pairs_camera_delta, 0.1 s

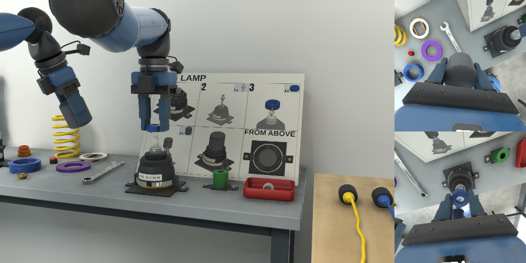R -97 -14 881, 0 99 16, 92 6 -38, 38. L -290 -40 924, 27 84 47, 61 22 -76, 59. Camera 1045, 0 -99 -17

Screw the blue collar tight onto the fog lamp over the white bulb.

R: position x=+0 y=+3 z=+1 rotation rx=+0.5 ry=+0.2 rz=-0.1 grip=-10 | L: position x=+0 y=+0 z=-1 grip=-10
